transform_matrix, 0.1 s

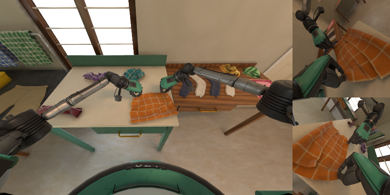R 553 -122 900, 25 3 -97, -14 99 -1, 0, tips 15 39 123, 17 54 124, 7 45 63, -10 43 56, -22 42 51. L 517 63 901, 25 3 -97, -16 99 -1, 0, tips 15 -38 123, 17 -53 124, 7 -45 62, -10 -43 56, -22 -42 51. Base. Head 0 48. Camera 97 0 1392, 64 0 -77, 0 -100 0
right matrix: -0.958 -0.141 0.249 0.553 -0.139 0.990 0.028 -0.122 -0.250 -0.008 -0.968 0.900; gripper: 0.000; thumb: 0.015 0.039 0.123; index: 0.017 0.054 0.124; middle: 0.007 0.045 0.063; ring: -0.010 0.043 0.056; little: -0.022 0.042 0.051
left matrix: -0.955 -0.157 0.252 0.517 -0.153 0.988 0.034 0.063 -0.254 -0.006 -0.967 0.901; gripper: 0.000; thumb: 0.015 -0.038 0.123; index: 0.017 -0.053 0.124; middle: 0.007 -0.045 0.062; ring: -0.010 -0.043 0.056; little: -0.022 -0.042 0.051
base: 0.000 0.000 0.000
head: 0.001 0.839

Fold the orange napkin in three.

right matrix: -0.921 -0.140 0.364 0.536 -0.133 0.990 0.044 -0.125 -0.367 -0.008 -0.930 0.914; thumb: 0.015 0.040 0.123; index: 0.017 0.052 0.123; middle: 0.007 0.045 0.064; ring: -0.010 0.042 0.057; little: -0.022 0.042 0.052
left matrix: -0.923 -0.156 0.351 0.500 -0.148 0.988 0.051 0.061 -0.355 -0.005 -0.935 0.914; thumb: 0.017 -0.049 0.119; index: 0.018 -0.043 0.120; middle: 0.007 -0.045 0.063; little: -0.021 -0.041 0.051
